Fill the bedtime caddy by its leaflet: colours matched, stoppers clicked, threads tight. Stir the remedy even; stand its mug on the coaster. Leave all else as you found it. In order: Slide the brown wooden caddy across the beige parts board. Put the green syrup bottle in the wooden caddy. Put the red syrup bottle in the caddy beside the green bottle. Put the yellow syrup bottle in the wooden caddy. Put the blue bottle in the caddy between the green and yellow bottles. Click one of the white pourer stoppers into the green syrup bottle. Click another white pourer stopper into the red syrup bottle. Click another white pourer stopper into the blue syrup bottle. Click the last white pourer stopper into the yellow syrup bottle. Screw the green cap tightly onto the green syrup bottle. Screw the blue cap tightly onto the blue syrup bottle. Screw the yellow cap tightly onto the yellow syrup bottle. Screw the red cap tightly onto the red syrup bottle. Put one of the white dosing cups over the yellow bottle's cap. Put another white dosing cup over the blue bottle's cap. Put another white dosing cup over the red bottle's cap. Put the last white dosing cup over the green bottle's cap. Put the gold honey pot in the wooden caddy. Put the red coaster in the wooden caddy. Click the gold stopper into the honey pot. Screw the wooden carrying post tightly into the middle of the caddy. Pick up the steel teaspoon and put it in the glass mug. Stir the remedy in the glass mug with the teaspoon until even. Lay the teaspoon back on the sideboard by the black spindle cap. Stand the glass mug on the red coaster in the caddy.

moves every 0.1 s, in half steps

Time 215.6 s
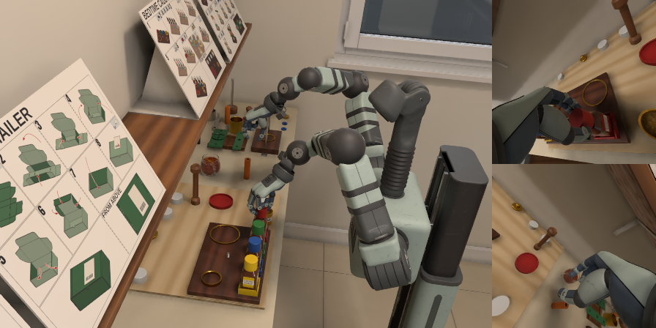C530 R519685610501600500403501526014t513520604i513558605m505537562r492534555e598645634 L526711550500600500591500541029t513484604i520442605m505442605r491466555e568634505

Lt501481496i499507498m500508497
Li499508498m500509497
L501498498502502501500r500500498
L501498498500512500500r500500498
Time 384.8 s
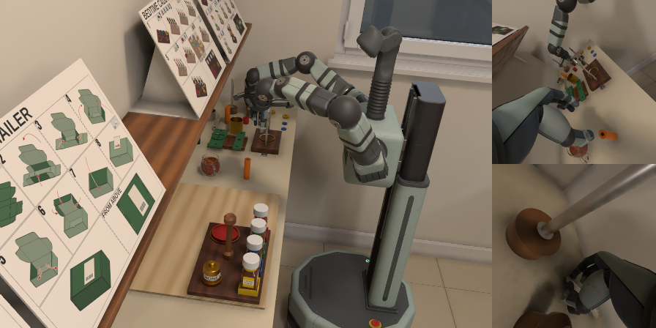C530 R520743790520598505475500597001t514528591i516547591m506537556r492535550e573666744 L525689641500600500519500402046t513490604i520431606m505431605r491466555e578638564

R489502496
R491502495
hold
hold
hold
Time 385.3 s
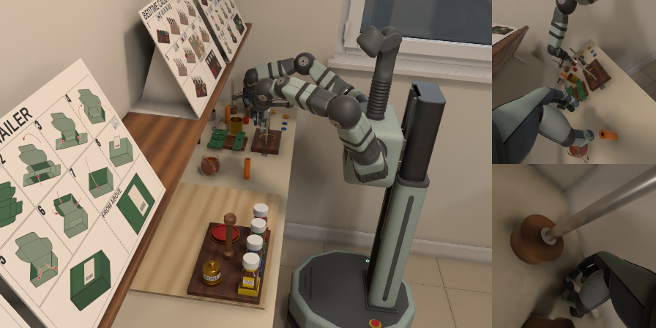C530 R519743790520598505475500597001t514528591i516547591m506538555r492535550e572667742 L525689641500600500519500402046t513490604i520431606m505431605r491466555e578638564

R495502497
R491502495t501503498i500498499r500500499
Rt500501500i500499500
Rt500499500i500501500r500500501
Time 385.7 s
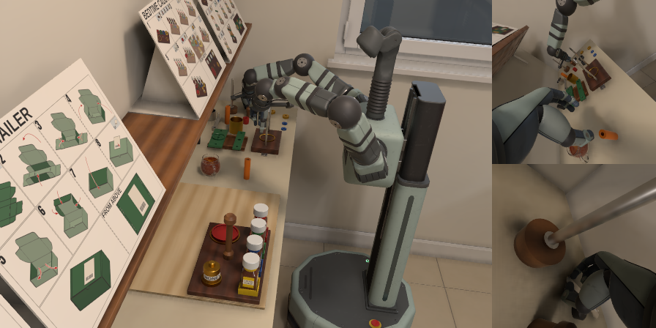C530 R518743790520598505475500597001t514528591i516547591m506538555r492535550e571667742 L525689641500600500519500402046t513490604i520431606m505431605r491466555e578638564

R501500498r500500501
Rt500499500i500502500
R501500498t500498500
Rt501496500i500504500
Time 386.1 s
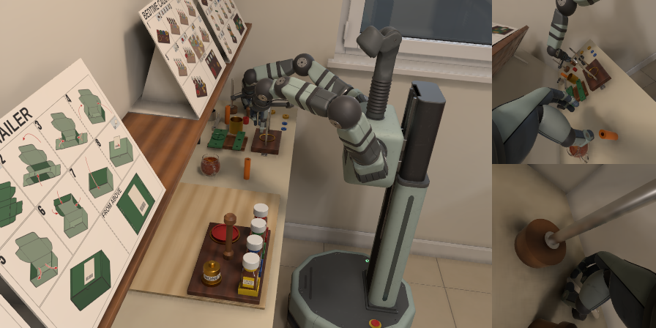C530 R517743789520598505475500597003t514527590i516548591m506538555r492535551e571667742 L525689641500600500519500402046t513490604i520431606m505431605r491466555e578638564

Rt500491501i499510500m500500502r500500501
Rt500491502i498511501m500499504r500499503
Rt500493500i498509501m500500505r500499504
R503498499i498506501m500499504
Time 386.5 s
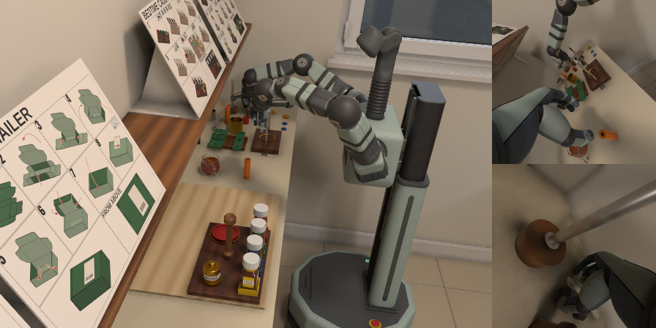C530 R517743789520598505475500597017t514518591i514559591m506537560r492534554e571667741 L525689641500600500519500402046t513490604i520431606m505431605r491466555e578638564

R503490499t500500499i499501500m500500503r500500502
R504482500t500505499i500496499m500500501r500501500
R512476500m500500498r500500498
R520474502
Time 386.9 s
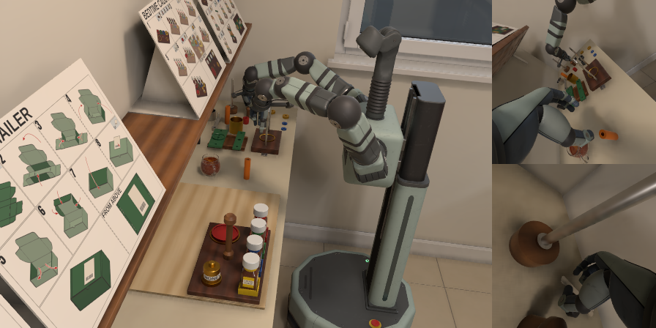C530 R519740790520598505475500597012t514522590i514556590m506537560r492534554e572665742 L525689641500600500519500402046t513490604i520431606m505431605r491466555e578638564

R520478505t500500501i500500501m500500501r500500501
R517486503i500500501
R509492501t500501500i500498500m499500500r500500499
Rt500500499i500499500m500500501r500500501
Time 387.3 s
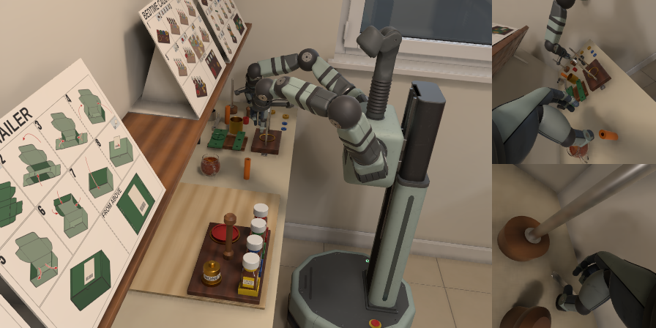C530 R521737790520598505475501597010t514523590i515555591m505536561r492534554e575662743 L525689641500600500519500402046t513490604i520431606m505431605r491466555e578638564

Rt501500500i500501500m500500501
Rt500499501
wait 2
R503506499500494500500
R503516499500490500500
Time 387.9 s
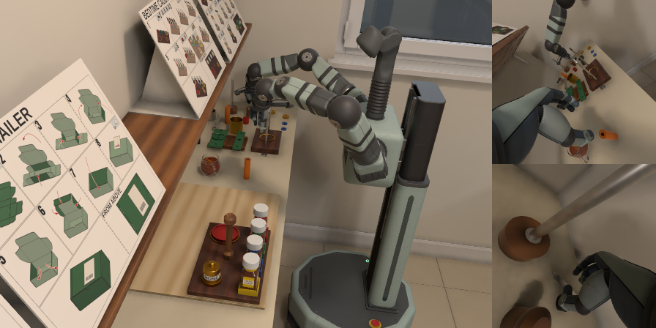C530 R521738790520598505472501596012t514522591i514557591m505537562r492534555e576663744 L525689641500600500519500402046t513490604i520431606m505431605r491466555e578638564

R503522499500490500500
R503522499500490500500
R503520499
R503516499
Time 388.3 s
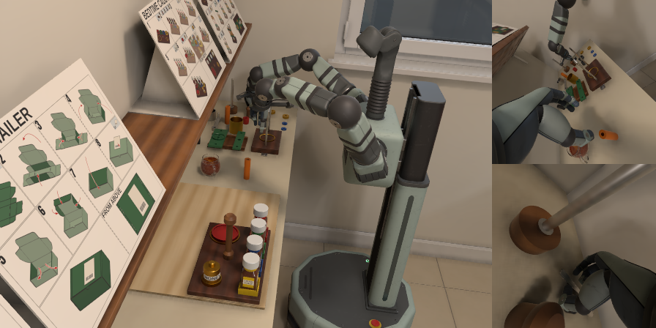C530 R521743791520598506467501594012t514522591i514557591m505537562r492534555e576664746 L525689641500600500519500402046t513490604i520431606m505431605r491466555e578638564

hold
Ri500500501
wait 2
Rt500504500i500497501
Rt500505500i500496501
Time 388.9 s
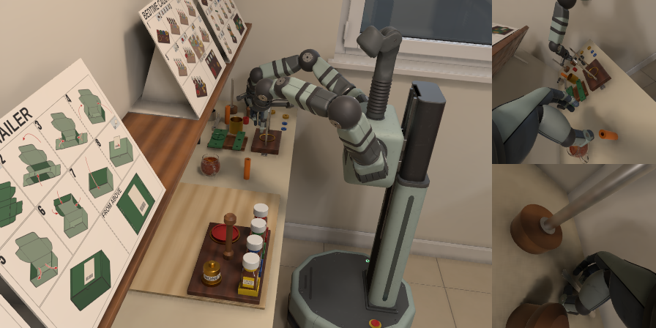C530 R521743791520598507467500594010t514523591i514556591m505537562r492534555e576664746 L525689641500600500519500402046t513490604i520431606m505431605r491466555e578638564

Ri500495501
Ri501495501
Ri500495501
Rt500501500i500495500
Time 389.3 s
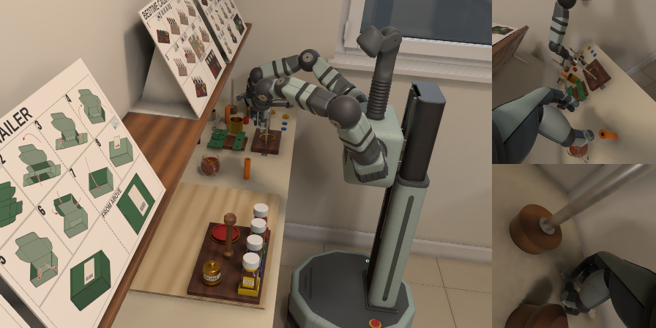C530 R521743791520598507467500594004t514527591i515551591m505537562r492534555e576664746 L525689641500600500519500402046t513490604i520431606m505431605r491466555e578638564

Rt500502500i500495500
Rt500503500i500495501
Rt500501500i500500501
Rt501501499i500499499r500500499
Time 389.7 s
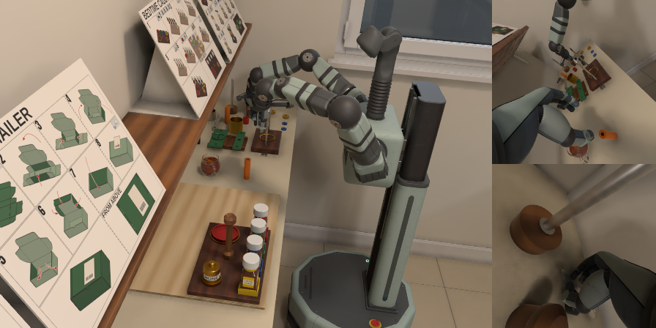C530 R521743791520598507467500594001t514528591i515547592m505537562r492534555e576664746 L525689641500600500519500402046t513490604i520431606m505431605r491466555e578638564

Rt501503498i501497498m500500497r500500497
hold
Rt501504499i501496499
Rm500500497r500500498
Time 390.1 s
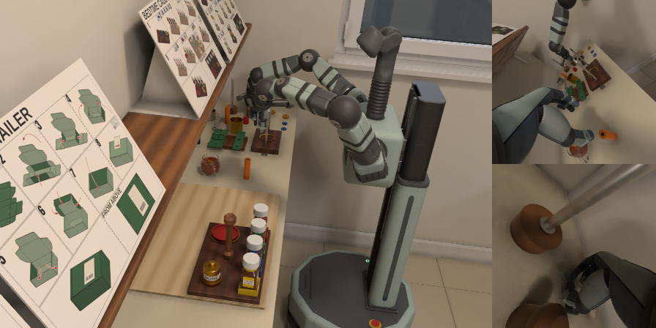C530 R521743791520598507467500594001t514528590i516547591m505537559r492534553e576664746 L525689641500600500519500402046t513490604i520431606m505431605r491466555e578638564

R501502498r500500498
R501500498m500500497r500500498
hold
R504500498m500500498r500501498
R504498498
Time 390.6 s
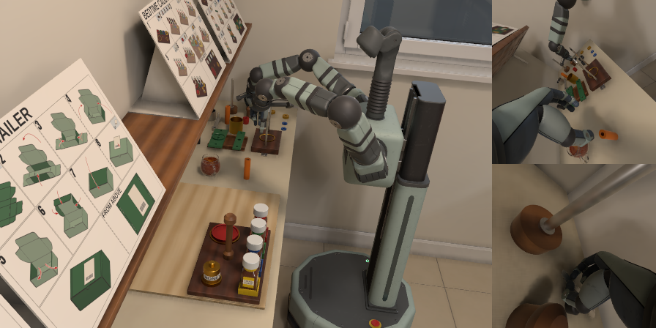C530 R521743791520598506467501594000t515529590i516547591m506537555r492535550e576664746 L525689641500600500519500402046t513490604i520431606m505431605r491466555e578638564

hold
R503496499t500502499m500501499
R503490499t500501500i500498499m500501500
R501484498m500500501r500500501
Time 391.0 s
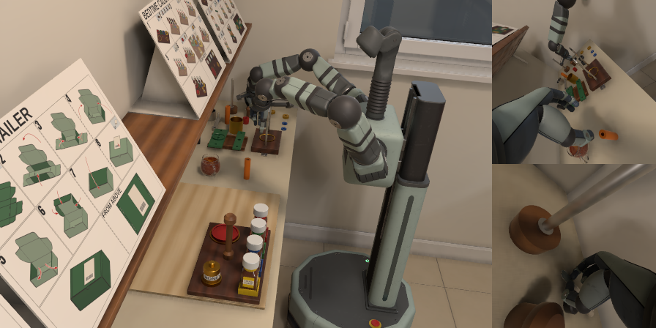C530 R521742791520598506467501594001t514529591i516546591m506538555r492535549e577663746 L525689641500600500519500402046t513490604i520431606m505431605r491466555e578638564

R501478498t500501499m500499502
R501478498t500503499i500497499
R501480498
R503484499
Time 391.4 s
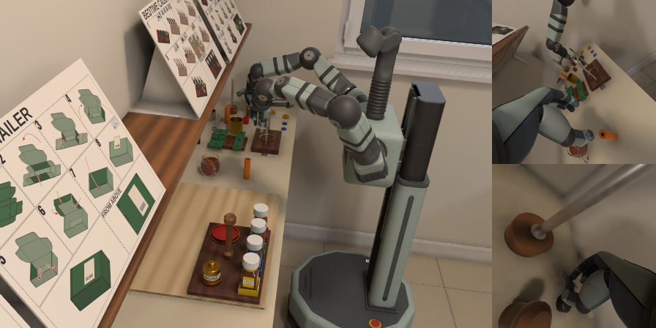C530 R521738791520598506467501594000t514529591i516546592m506536556r492535550e577662745 L525689641500600500519500402046t513490604i520431606m505431605r491466555e578638564

R503490499
hold
hold
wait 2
R501488491499498502500 L501498491500490500500
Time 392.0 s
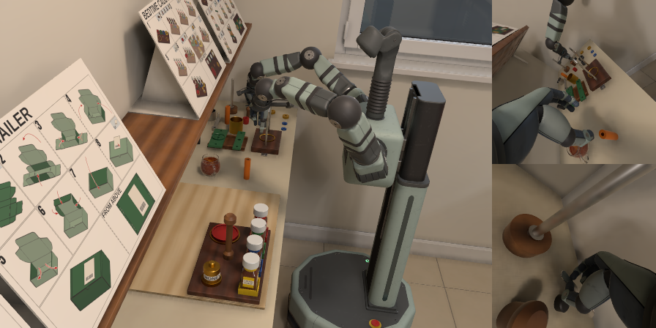C530 R521737791520598506467501594000t514529591i516546592m506536556r492535550e578661745 L525689641500600500519500402046t513490604i520431606m505431605r491466555e578638564

R499474483498498503500 L500498481500480500500
R496456472496498507500 L502498473500472500500
R491444457494496510500 L500498469502466501500
R486442438491494515500 L498498468500464500500e515504479
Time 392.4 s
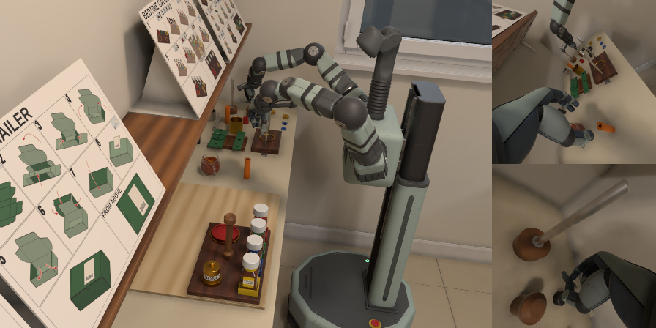C530 R519729785515599504465502594000t514529591i516546592m506536556r492535550e581656744 L524689636500600500538500407046t513490604i520431606m505431605r491466555e582638560

R483448420487494518500 L498498468500464500500e508508479
R481456412483492520500 L497498470500464500500e505510480
R478464405485492521500 L498498468500464500500e504510481
R478472401485492521500 L500500469500464500500e502510485
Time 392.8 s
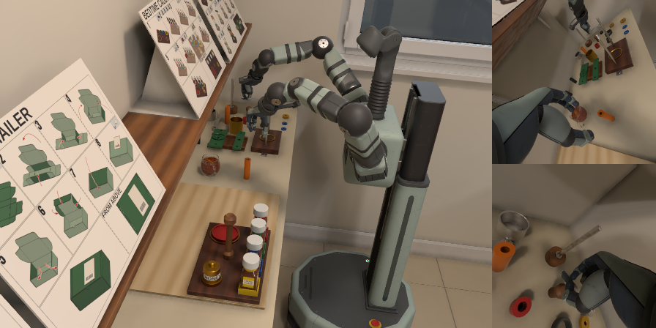C530 R514720766500600494459506591000t514529591i516546592m506536556r492535550e588649744 L523688629500600501562501421046t513490604i520431606m505431605r491466555e584640555

R477478398485492521500 L500500469500464500500e500510488
R476480400485492521500 L497500470500464500500e498508492
R476480397485492521500 L497498470498464499500e497506493
R476478400483492520500 L500498469498464499500e495506497
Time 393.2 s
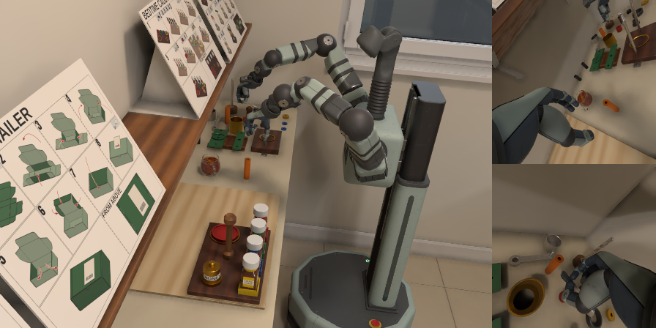C530 R508715743485597483453508588000t514529591i516546592m506536556r492535550e590646742 L522688623500600501581501441046t513490604i520431606m505431605r491466555e584642553

R476480400482492522500 L500500469499464502500e495506497
R476480397484490523500 L498500468499464502500e493504500
R476482397485490521500 L497500470500464500500e491502504
R475482398485492521500 L497500470500462500500e496498507
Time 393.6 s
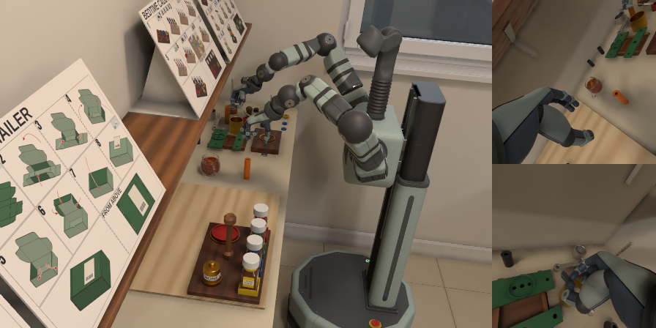C530 R502711721471591470445510583000t514529591i516546592m506536556r492535550e588645739 L521688616499600501594501465046t513490604i520431606m505431605r491466555e583643552

R475484401485492521500 L499500471500464500500
R476484400485492521500 L501498479500472500500
R475484398484492523500 L502498485498482499500
R473484400484490523500e470508473 L501500491498490499500
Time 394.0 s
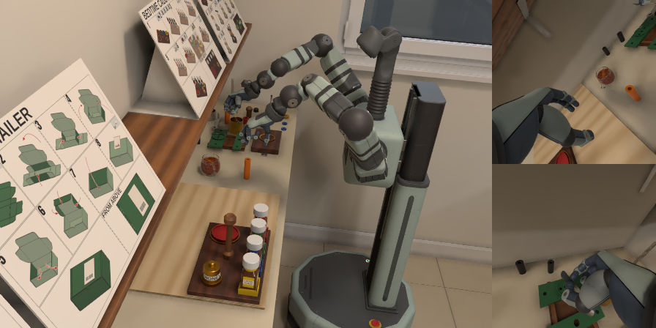C530 R496707698459581458439510579000t514529591i516546592m506536556r492535550e584644733 L521689611499600500599501486046t513490604i520431606m505431605r491466555e584641553

R473486400485490521500e466510471
R473486400485492521500
R475486398484492523500
R475486398484492523500
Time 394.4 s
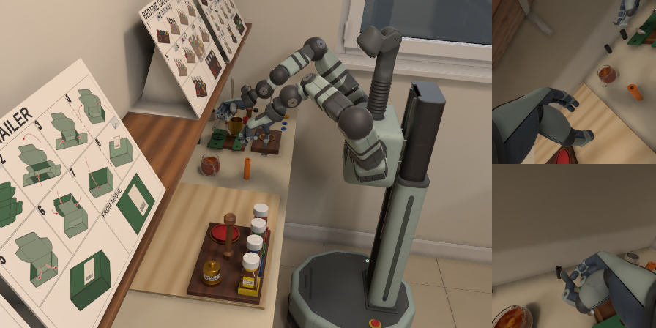C530 R489704676450568446433508573000t514529591i516545592m506536556r492535550e576646725 L521689611500600500599500488046t513490604i520431606m505431605r491466555e584641554

R473488400484492523500
R473492400484492523500
R474496403485492521500
R478496417487492518500
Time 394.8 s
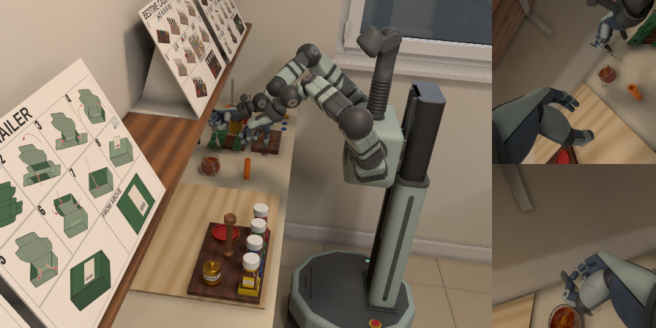C530 R482702654444553436427505568000t514529591i516545591m506536556r492535550e569650713 L521689611500600500599500488046t513490604i520431606m505431605r491466555e584641554

R482498433489494514500
R489498456493496512500
R494500475496498507500
R499498490
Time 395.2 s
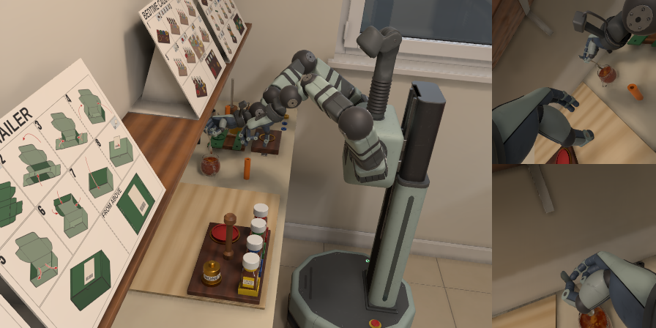C530 R479702642442544432425503566000t514529591i516545591m506536556r492535550e565653706 L521689611500600500599500487046t513490604i520431606m505431605r491466555e584641554

hold
R503498502499500502500
hold
hold
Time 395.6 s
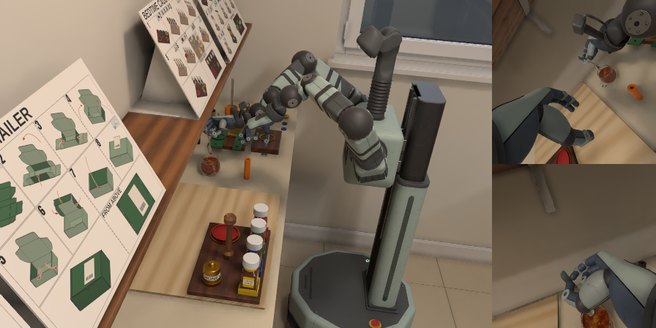C530 R479702642442544431425503566000t514529591i516545591m506536556r492535550e565653705 L521689611500600500599500487046t513490604i520431606m505431605r491466555e584641554

hold
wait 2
R502498504
R501498505 L502498504
hold
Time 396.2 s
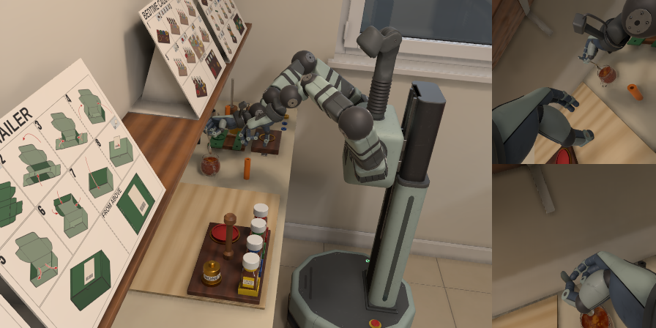C530 R479702642442544431425503566000t514529591i516545591m506536556r492535550e565653706 L521689611500600500599500487046t513490604i520431606m505431605r491466555e584641554

hold
R503498502
hold
R503500502
R502510504499500497500
R501522503498500496500
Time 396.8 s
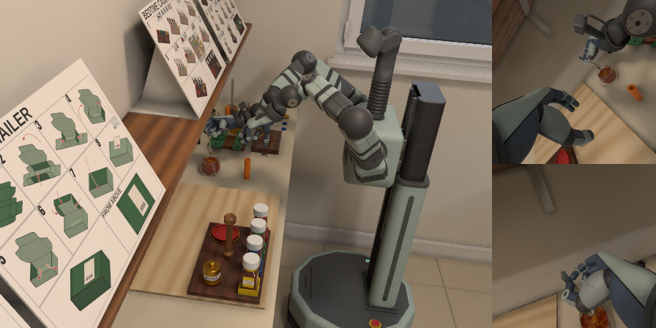C530 R479703643442544431425503566000t514529591i516545591m506536556r492535550e565653706 L521689611500600500599500487046t513490604i520431606m505431605r491466555e584641554

R502534504
R504544505498502499500
R505548503t500502499i500499500m500500501r500500501
R505546503i500499500
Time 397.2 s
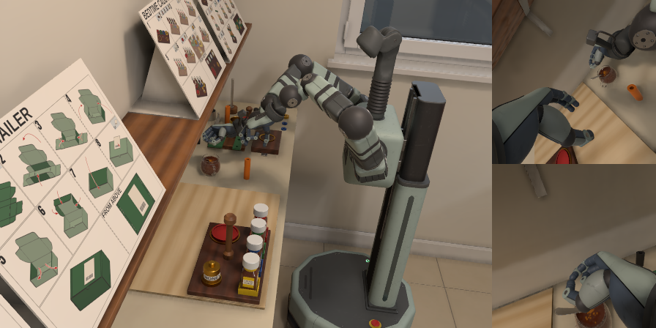C530 R479712643442544431425505566000t514531590i516543591m506536557r492535550e562657706 L521689611500600500599500487046t513490604i520431606m505431605r491466555e584641554

R504536505t500502501i500499501m500500506r500499505
R504522505t500504501r500499505
R504510509
R503502514t500500499
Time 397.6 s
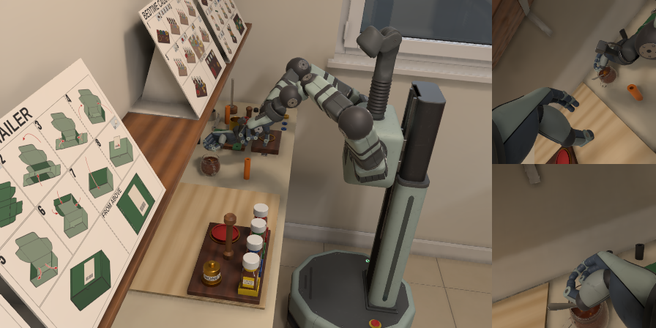C530 R480718644442544431425505566000t514534591i516544592m506536562r492534555e561660706 L521689611500600500599500487046t513490604i520431606m505431605r491466555e584641554

R512498512t501502498i501496498m500500499r500500499
Rm500500498r500500498
Rm500500497r500500497
Rm500500497
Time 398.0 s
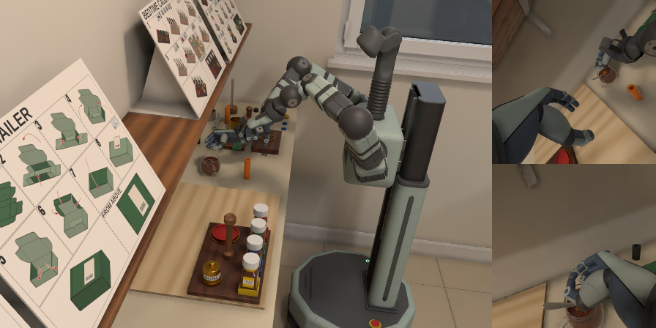C530 R481718645442544431425505566000t515533590i517542592m506536560r492534553e561659707 L521689611500600500599500487046t513490604i520431606m505431605r491466555e584641554

Rr500500498
Rm500500498r500501498
hold
R503496502502498501500
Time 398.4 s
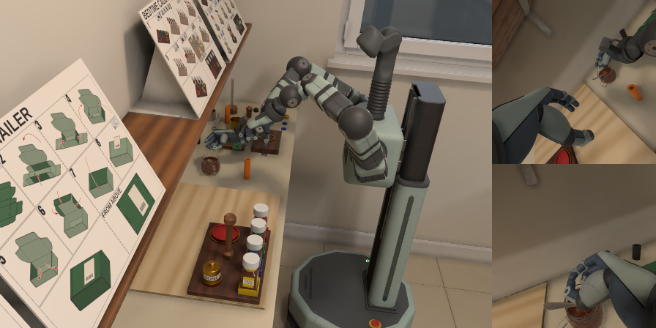C530 R481718645442544431425505566000t515533590i517542592m506536558r492535551e561660707 L521689611500600500599500487046t513490604i520431606m505431605r491466555e584641554

R503490499505492499500t500502499i500498499
R503488499511486497500
R504490498516478496500
R503496495519472495500t500501499i500499499
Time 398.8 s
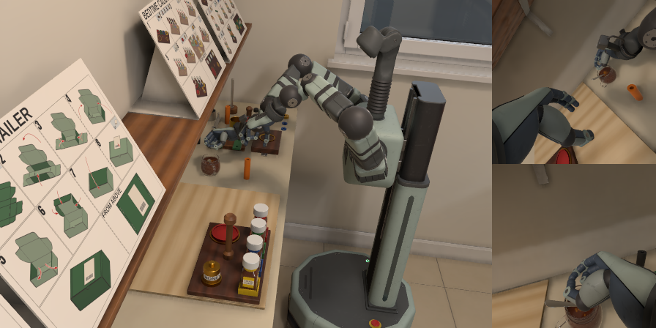C530 R481717644450551430419502559000t514533590i516542592m506536557r492535551e563657709 L521689611500600500599500487046t513490604i520431606m505431605r491466555e584641554

R503500495522470494500t500497500i500504500m500500501r500499502
R504502493522472494500t500492501i499511500m500499503r500499504
R504504493520472493500t500489501i498514500r500499504
R504506493520472493500m500501504
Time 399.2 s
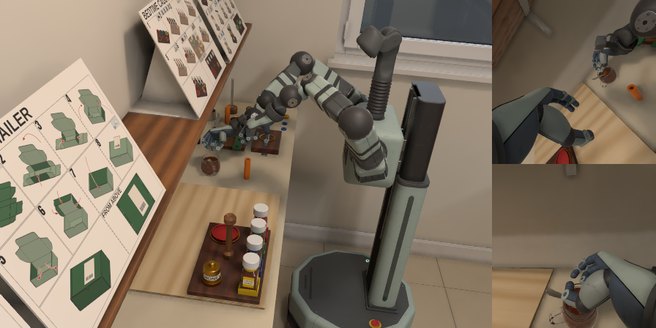C530 R482718643468564430408498540004t514526591i515552592m506535560r492534554e564655710 L521689611500600500599500487046t513490604i520431606m505431605r491466555e584641554

R503504495521472496500i499505500
R504504493521472496500t500499500
R505504491522470494500
R503504490520472493500
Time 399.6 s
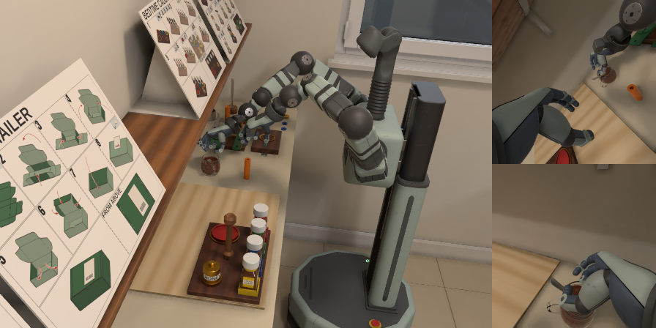C530 R483720641486576436402497518012t514522591i514557592m506537562r492534555e564655709 L521689611500600500599500487046t513490604i520431606m505431605r491466555e584641554

R503504495515480495500
R502502497511486497500
R503500499505492499500
hold
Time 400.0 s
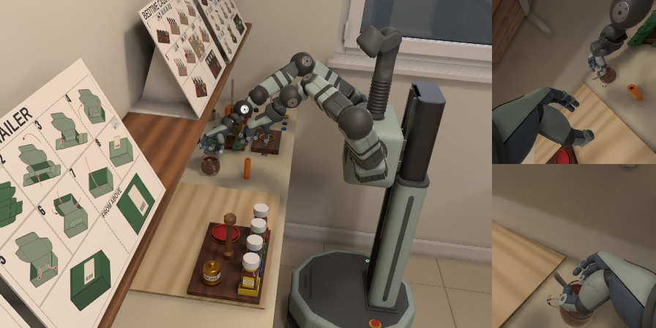C530 R484721640495581442400499506012t514522591i514557592m506537562r492534555e564655706 L521689611500600500599500487046t513490604i520431606m505431605r491466555e584641554

hold
hold
hold
R499506497
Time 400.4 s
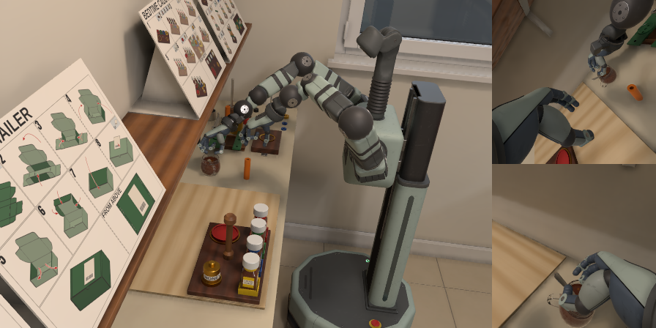C530 R484721640495581442400499506012t514522591i514557592m506537562r492534555e564655707 L521689611500600500599500487046t513490604i520431606m505431605r491466555e584641554

R500514493497502501500
R499518490
R500516488498500499500
R501514491
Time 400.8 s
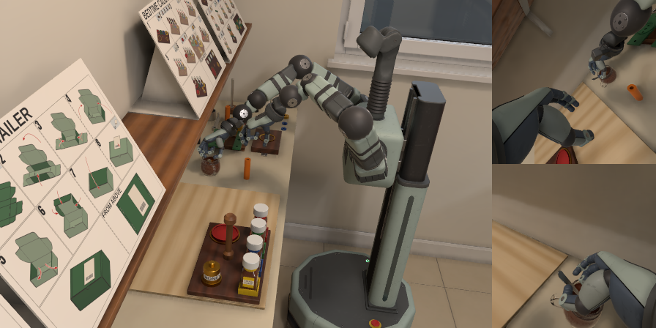C530 R483724638495580441400499507012t514522591i514557592m506537562r492534555e562658705 L521689611500600500599500487046t513490604i520431606m505431605r491466555e584641554

R502510492
R502506497
hold
hold
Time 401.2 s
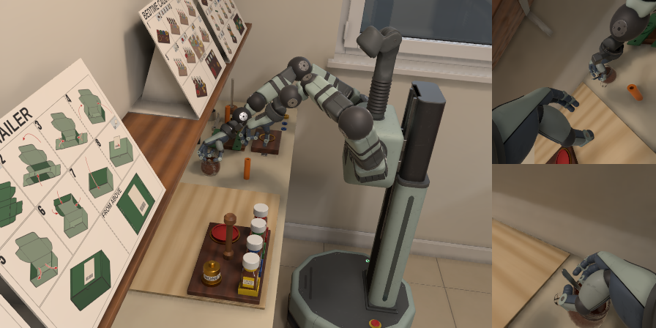C530 R483726637495580440400499507012t514522591i514557592m506537562r492534555e562659704 L521689611500600500599500487046t513490604i520431606m505431605r491466555e584641554

Rt500502500i500498500
Rt500505500i500495500
hold
Ri500495500
